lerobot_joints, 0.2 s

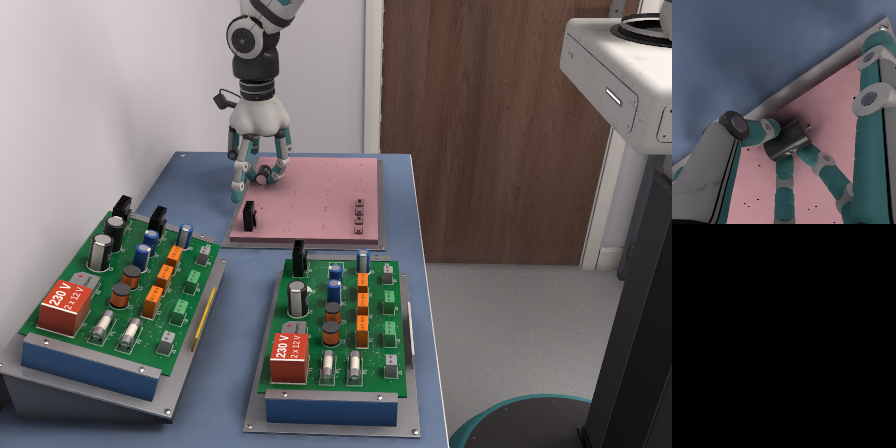R joints 16 60 82 0 38 163, 645 -172 19, 0 -1 -100, -100 -1 0, 24, tips 0 -20 147, 100 -33 140, 12 17 147, -11 16 146, -99 -32 140. Torso joints 816. Base. Camera 455 846 516, 5 -86 -51, -100 -5 -1
{"j1.pos": 16.3, "j2.pos": 59.6, "j3.pos": 81.9, "j4.pos": -0.3, "j5.pos": 38.1, "j6.pos": 163.3, "grip.pos": 15, "thumb_x.pos": 0.0, "thumb_y.pos": -20.0, "thumb_z.pos": 146.5, "index_x.pos": 99.8, "index_y.pos": -32.5, "index_z.pos": 140.1, "middle_x.pos": 11.7, "middle_y.pos": 16.9, "middle_z.pos": 146.7, "ring_x.pos": -10.7, "ring_y.pos": 16.1, "ring_z.pos": 146.4, "little_x.pos": -98.6, "little_y.pos": -32.1, "little_z.pos": 139.7, "t1.pos": 815.9, "forward.pos": 0.0, "left.pos": 0.0, "turn_left.pos": 0.0}

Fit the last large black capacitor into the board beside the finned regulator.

{"j1.pos": 16.3, "j2.pos": 58.3, "j3.pos": 82.9, "j4.pos": -0.3, "j5.pos": 38.3, "j6.pos": 162.4, "grip.pos": 6, "thumb_x.pos": 0.0, "thumb_y.pos": -12.4, "thumb_z.pos": 142.4, "index_x.pos": 98.8, "index_y.pos": -32.5, "index_z.pos": 140.1, "middle_x.pos": 8.7, "middle_y.pos": 12.1, "middle_z.pos": 144.3, "ring_x.pos": -8.7, "ring_y.pos": 10.1, "ring_z.pos": 144.4, "little_x.pos": -91.6, "little_y.pos": -30.1, "little_z.pos": 143.7, "t1.pos": 815.9, "forward.pos": -0.1, "left.pos": -0.2, "turn_left.pos": 0.0}
